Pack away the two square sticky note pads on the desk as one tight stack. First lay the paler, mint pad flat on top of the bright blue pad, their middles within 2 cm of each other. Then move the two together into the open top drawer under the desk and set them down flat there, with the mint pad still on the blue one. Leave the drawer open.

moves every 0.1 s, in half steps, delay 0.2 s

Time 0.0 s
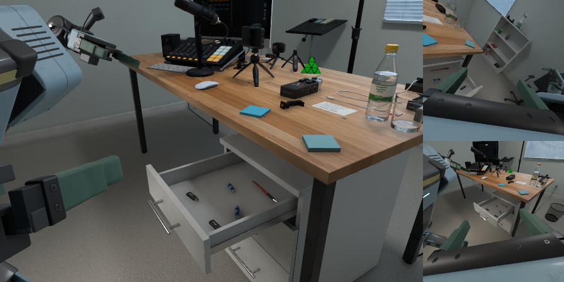C526 R468534302521530593597480485110e423586235 L444534436584527452463463415110e347571439

hold
L511502498
L529506495502500501500
L553512491502500504500
L574516488504498505500
L588520485506498506500
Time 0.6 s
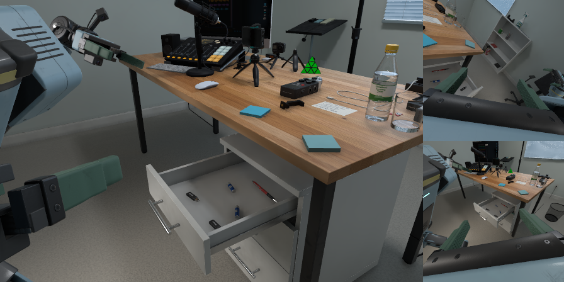C526 R468534302521530593597480485110e423586235 L449535436583528452463463415110e348570440

L593520484505498508500
L598520484505498508500
L601522483506498506500
L601524483507498507500
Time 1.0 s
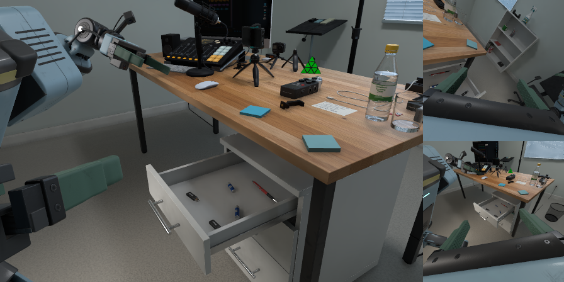C526 R468534302521530593597480485110e423586235 L468539433582534454466464413110e356563454

L598522484508496510500
L598522484509496513500
L600524485510496514500
L600524485512496515500
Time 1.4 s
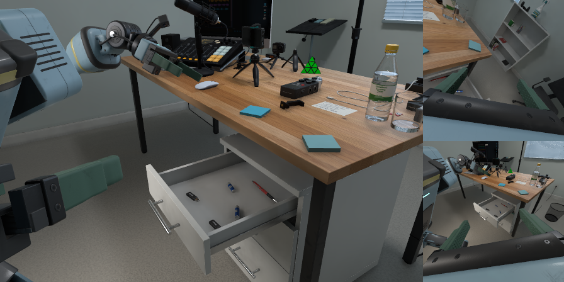C526 R468534302521530593597480484110e423586235 L487544430581540457469467411110e373550469

L600524485514494516497
L598526487516494520500
L600526488517494522497
L600524488518494523500
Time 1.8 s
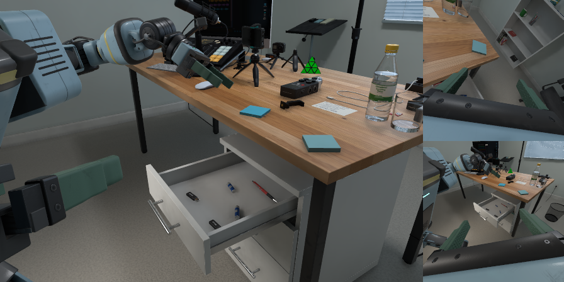C526 R468534302521530593597480484110e423586235 L511549426576555464476472407107e399539477

L597526488520492525500
L597526488522492526500
L598524491522492526495
Re500500500 L596526490522492526500e622472438
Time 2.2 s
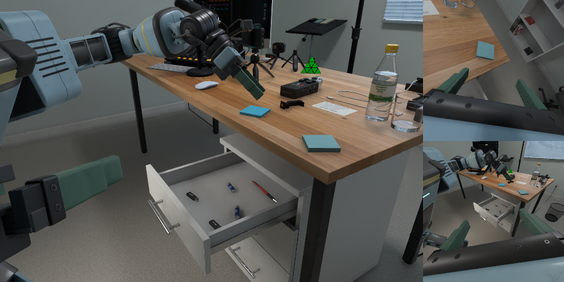C526 R468534302521530593597480484110e423586235 L532555423565572475484481403105e427530474

L592528490522494526500e618480426
L585538490518494523500
L578544493515494517500
L566554492511496512500
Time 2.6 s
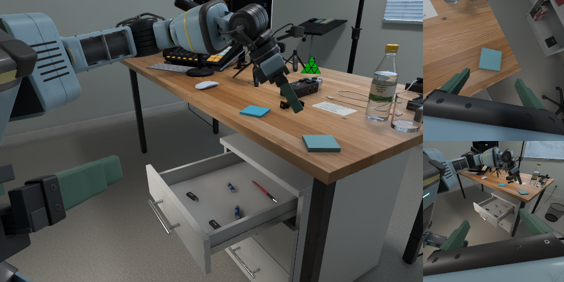C526 R468534302521530593597480484110e423586235 L552561420550586489490494401100e453524461

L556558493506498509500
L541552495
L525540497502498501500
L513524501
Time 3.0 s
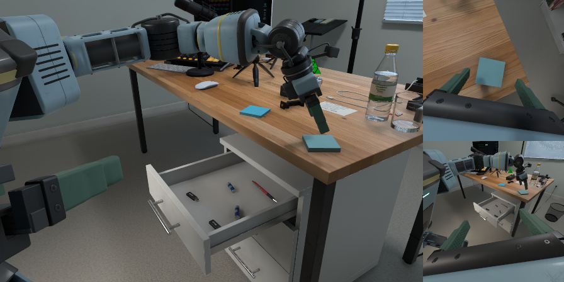C526 R468534302521530593597480484110e423586235 L565573419542591496493499400100e469523446

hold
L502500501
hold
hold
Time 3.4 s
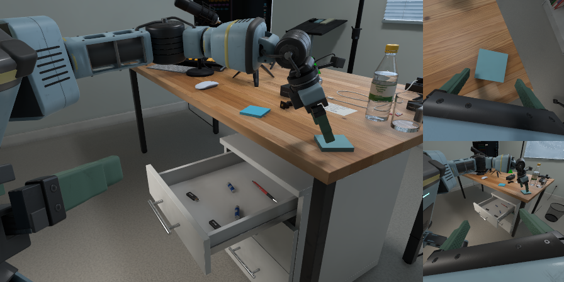C526 R468534302521530593597480484110e423586235 L568577418542591497493500400100e472525443

L503500499
L515500502
L531500503500498500500
L544500505500496500500
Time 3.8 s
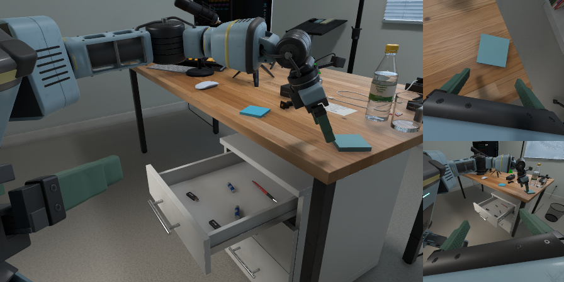C526 R468534302521530593597480485110e423586235 L569577418542591497493500400100e472525442

L551500506500494500500e536512440
L544498505
L531500503501496498500
L517498504
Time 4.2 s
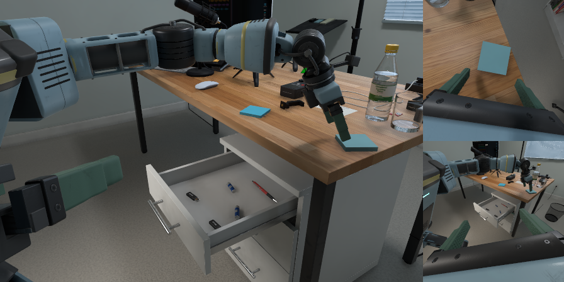C526 R468534302521530593597480485110e423586235 L578577420542591498496500400100e478526433

hold
hold
hold
L514502500500500493500
L529506499500500486500
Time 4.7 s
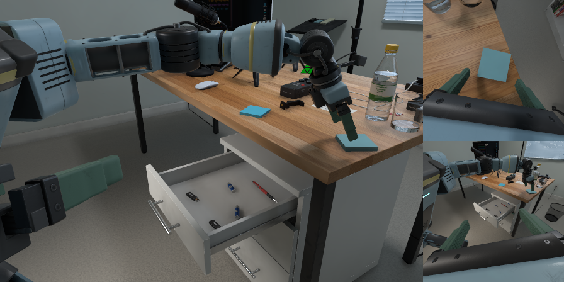C526 R468534302521530593597480485110e423586235 L581577420543590499498500400100e481527427

L537520498500500481500
L540530497498500480492
L527536498500500486500
L512534500
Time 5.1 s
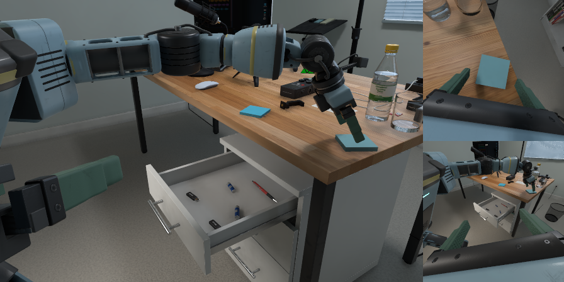C526 R468534302521530593597480485110e423586235 L586579420551586499498500400100e482529425

L503520499
hold
L500500500
L499500502500500500473
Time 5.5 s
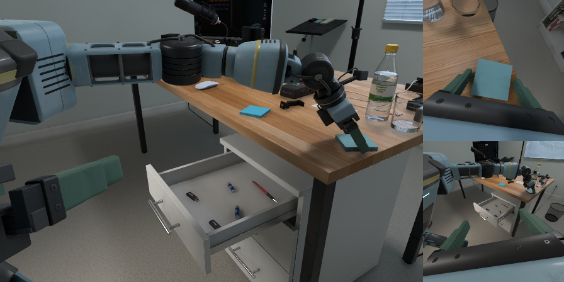C526 R468534302521530593597480485110e423586235 L590585420556583499498500400092e482533423

hold
L500500500
hold
hold
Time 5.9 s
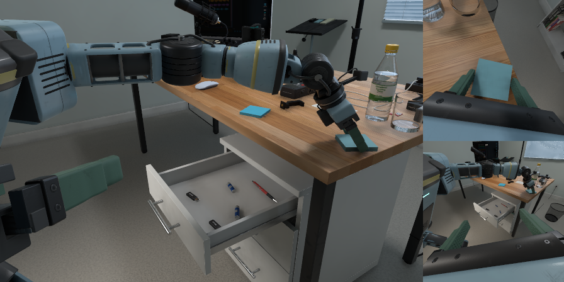C526 R468534302521530593597480485110e423586235 L590586420556583499498500400079e482533423

hold
L499480502
L496460507500496500500
L477452525500486500500
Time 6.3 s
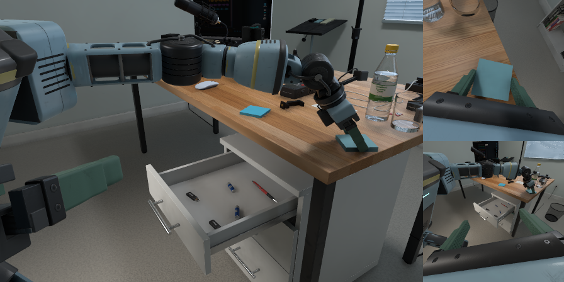C526 R468534302521530593597480485110e423586235 L590585420556583499498500400075e482533423

L455462545500476500500e462474578
L439478563497468501500e450484589
L432494570497464501500
L428502573499464502500
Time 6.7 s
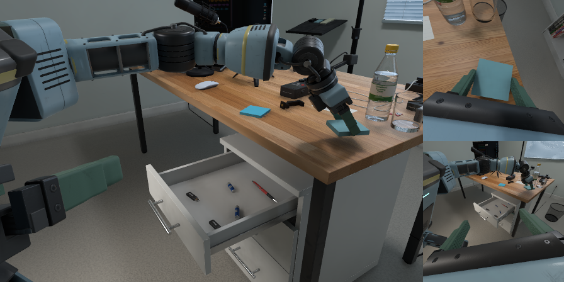C526 R468534302521530593597480485110e423586235 L583576427556583506511500401075e478528432

L429500571500462500500
L429502571500462500500
L429502571499462502500
L428502573499462502500e453504544
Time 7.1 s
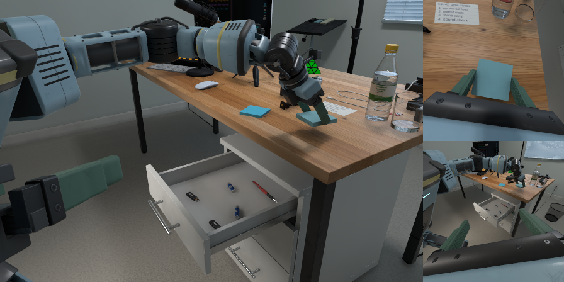C526 R468534302521530593597480485110e423586235 L568576442552582521538500408075e467525449

L428500573500462500500e455510540
L428500573500462500500
L429502571499462502500
L433500564499466502500
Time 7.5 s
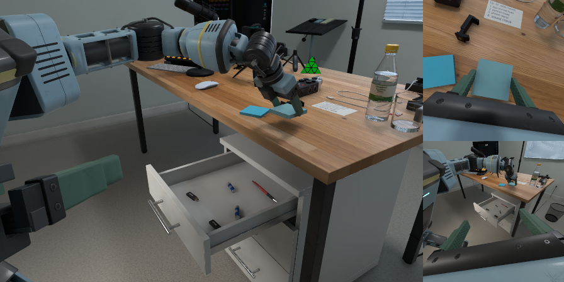C526 R468534302521530593597480485110e422586235 L552576458544583535563500422075e456526459

L440500557500470500500
L455500545500476500500
L469502530502484501500
L486500515502492501500
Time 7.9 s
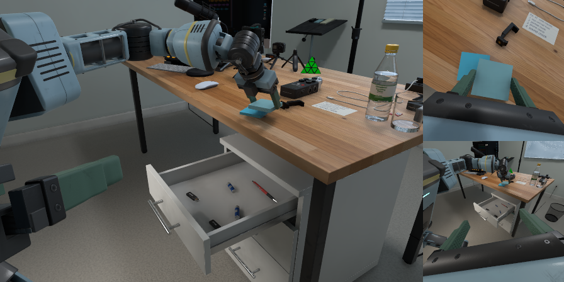C526 R468534302521530593597480485110e422586235 L538576471534583544580499440075e446527466

hold
L500500500
hold
L499502502
L496504514500498500500
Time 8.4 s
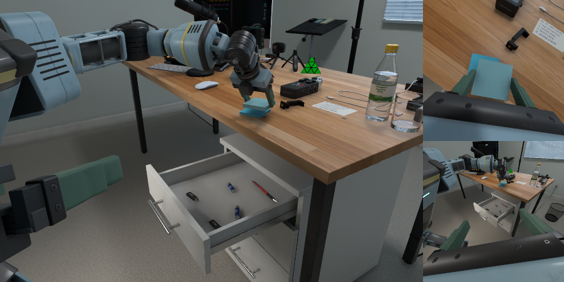C526 R468534302521530593597480485110e422586235 L535576474531583547583500444075e444527467

L493510526
L492518535500498500500
L491524537500498500500
L493526526
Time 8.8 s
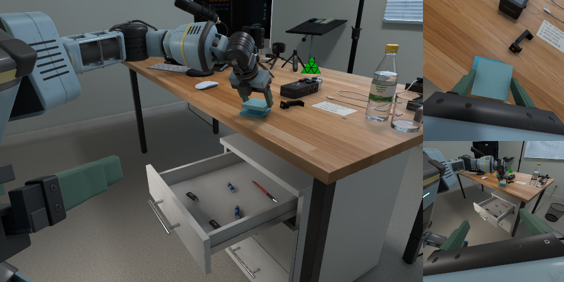C526 R468534302521530593597480485110e422586235 L534578477531583547583500445075e443527468

L495524511500498500517
L499514502
hold
L500502500
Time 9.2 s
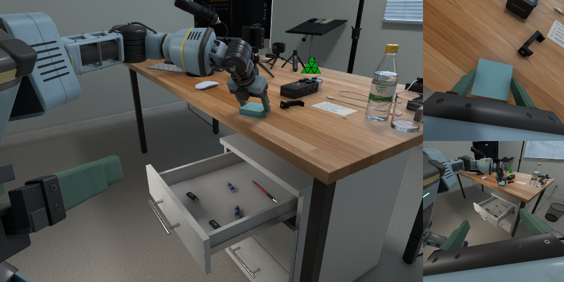C526 R468534302521530593597480485110e422586235 L533583482530583547584500446083e441528469

hold
hold
hold
L500502500493500503500
L502504501490500505500
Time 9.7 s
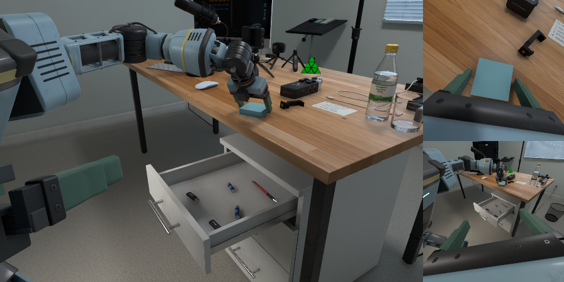C526 R468534302521530593597480485110e422586235 L533584482530583547584500446092e442528468

L502506501489500507500
L500508500489500507500
L500506500489500507500
L502504501490500508500
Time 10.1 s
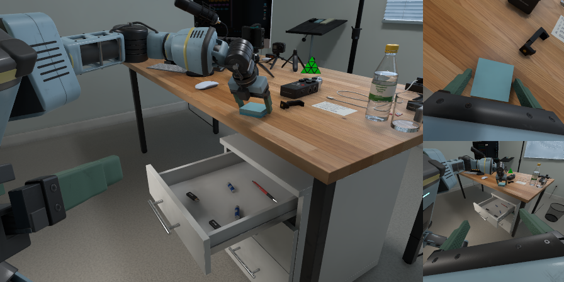C526 R468534302521530593597480485110e422586235 L533584483528586543584500446092e443528468

hold
L500502500
hold
L500500500500500500473
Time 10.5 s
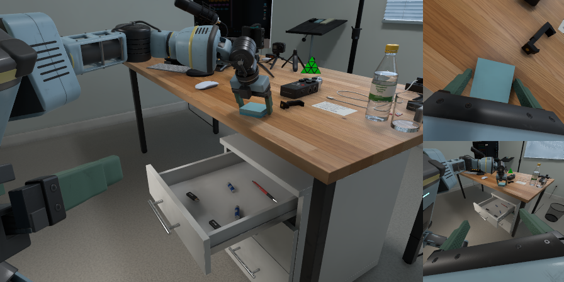C526 R468534302521530593597480485110e422586235 L533586483523590536584500446092e445528467

hold
hold
hold
hold
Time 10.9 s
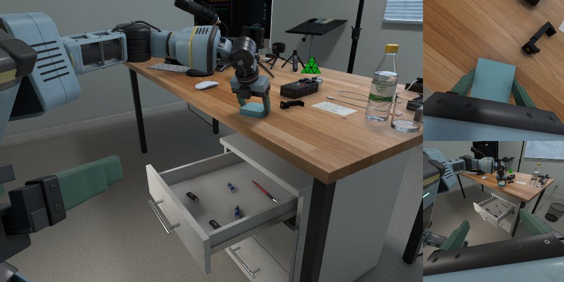C526 R468534302521530593597480485110e422586235 L533586483523590536584500446076e445528467

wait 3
L498486499
L498470499
L492458497500504500500
L487454494500508500500
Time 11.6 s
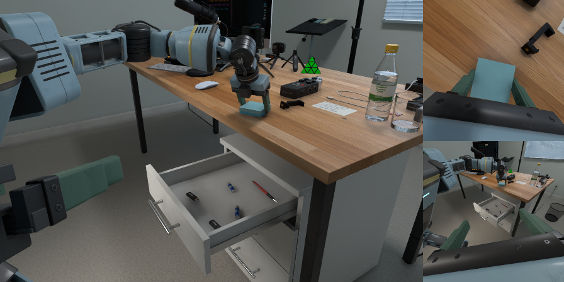C526 R468534302521530593597480485110e422586235 L533584482523590536584500446075e445527467

L485462493500510500500
L488474492500508500500
L493488496500504500500
hold
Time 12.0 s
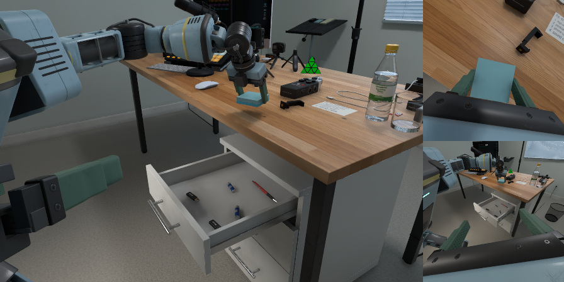C526 R468534302521530593597480485110e422586235 L530575481525590535581500441075e441527469

hold
L482496491500506500500
L462494481500512500500
L443494471500520500500
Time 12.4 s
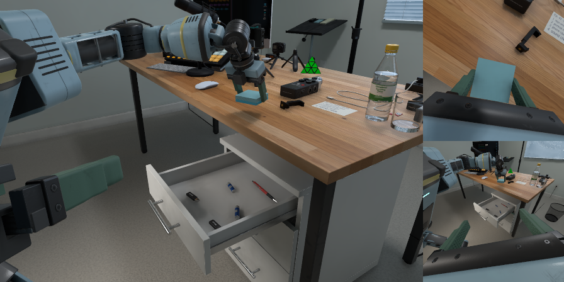C526 R468534302521530593597480485110e422586235 L530575481525590534580500440075e440527469

L429496462500526500500
L417506455499528502500
L413520454499528502500e412524520
L420542458499528502500e415516515
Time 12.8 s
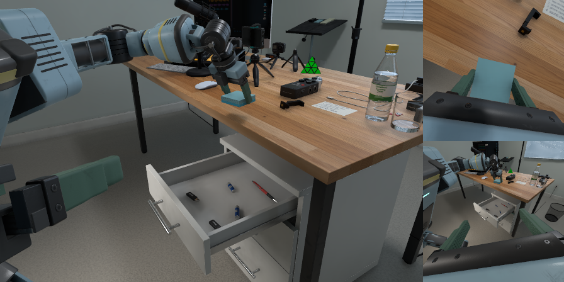C526 R468534302521530593597480485110e422586235 L517574474531590530569500428075e428531474

L429562462499524502500e425518507
L447580471499518502500e443514504
L463590479498514499500
L477600488
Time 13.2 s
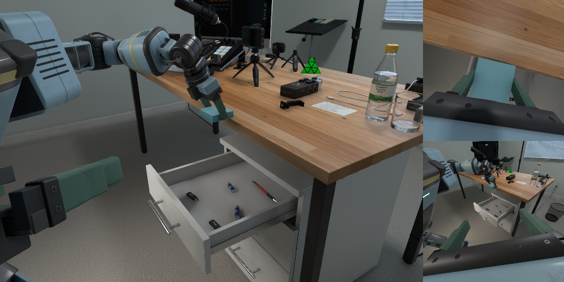C526 R468534302521530593597480485110e423586235 L500584465536590524555500416075e410536477

L490602494497504501500
L497604498
L498602499
L498602499e544492497
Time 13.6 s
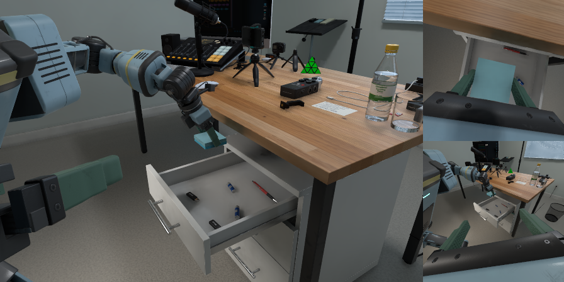C526 R468534302521530593597480485110e423586235 L497605463537591521550500414075e406537477

L498602499
L496594500
L497580501
L498560499
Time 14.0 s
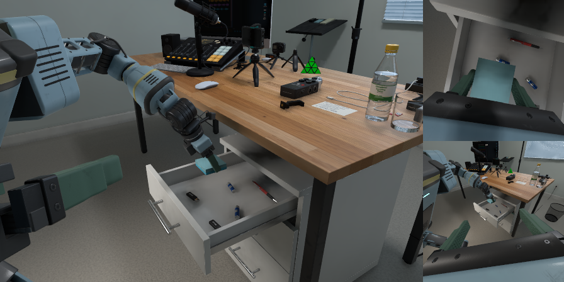C526 R468534302521530593597480485110e423586235 L496628463537590521550500414075e416536476

L498540499
L498518499
L500504500
hold
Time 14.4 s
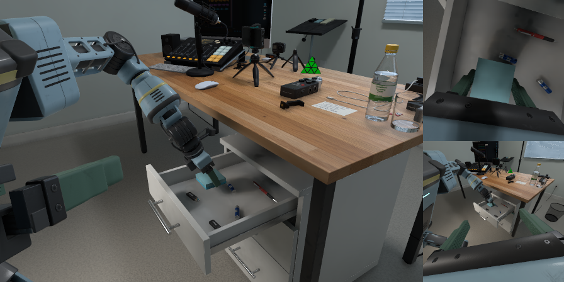C526 R468534302521530593597480485110e423586235 L496640463537590522550500414075e426536474

hold
L500520500
L498538499499500502500
L497542501
L497534501500500500517
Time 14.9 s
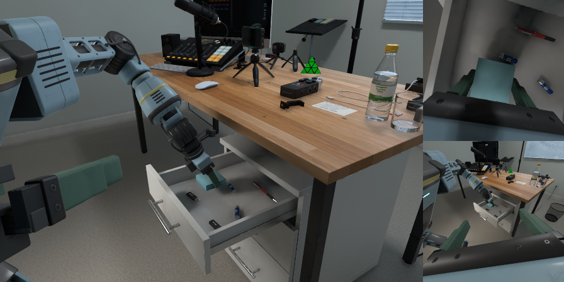C526 R468534302521530593597480484110e423586235 L496640463537590521550500414075e429535473

L500518500500500500500
hold
hold
hold
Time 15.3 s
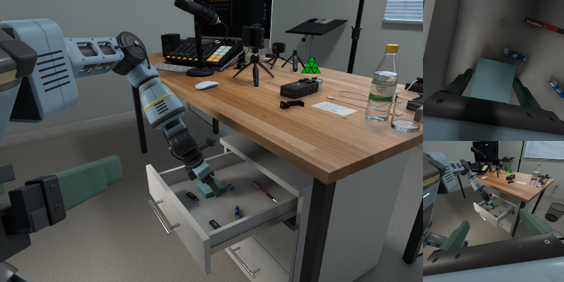C526 R468534302521530593597480485110e423586235 L496648463537590521550500414092e436536471

hold
L502480501
L502456501501500498500
L498432499
L493416496500500500509
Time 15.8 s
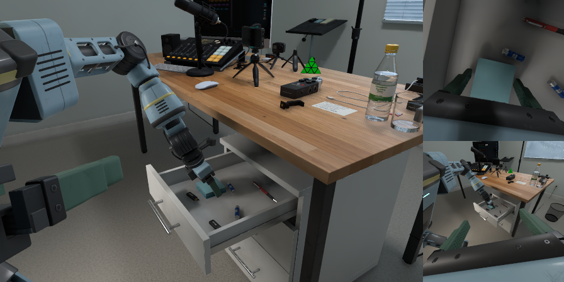C526 R468534302521530593597480485110e423586235 L496647463537591521550500414092e435535471

L485406490500500500500
L476404485500500500508
L471412482
L472422485501500498503
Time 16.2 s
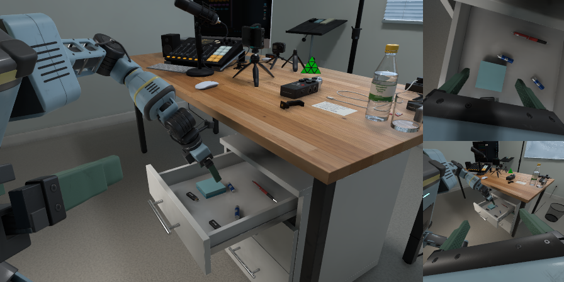C526 R468534302521530593597480485110e423586235 L495630462537591521550500414101e416537476

L479442489
L486462491
L493480496
hold
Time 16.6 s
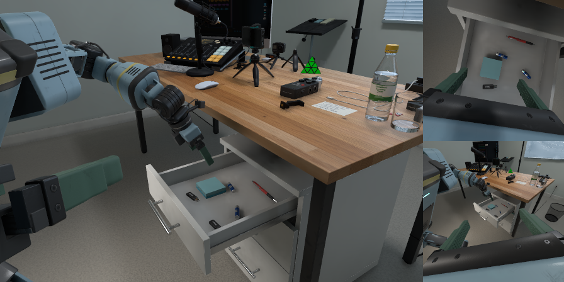C526 R468534302521530593597480485110e423586235 L489614459537590521550500414110e401540477

hold
hold
hold
hold
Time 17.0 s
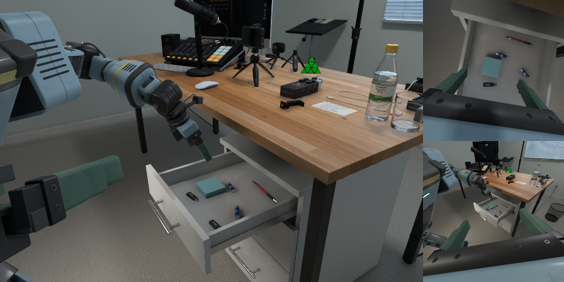C526 R468534302521530593597480485110e423586235 L488611458537590521550500414110e400541476

hold
hold
hold
hold
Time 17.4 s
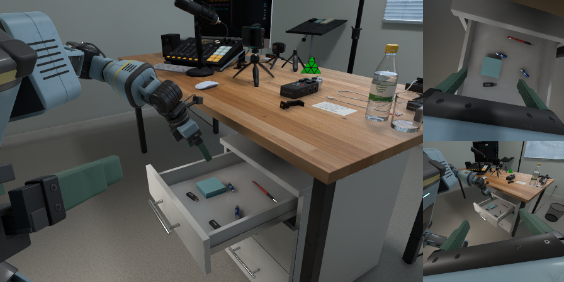C526 R468534302521530593597480485110e423586235 L488611458537590521550500414110e400541476

hold
hold
hold
hold
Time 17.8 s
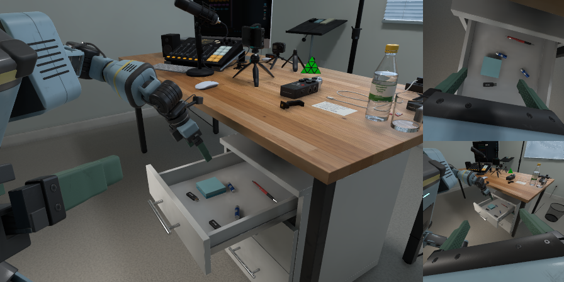C526 R468534302521530593597480485110e423586235 L488611458537590521550500414110e400541476

done
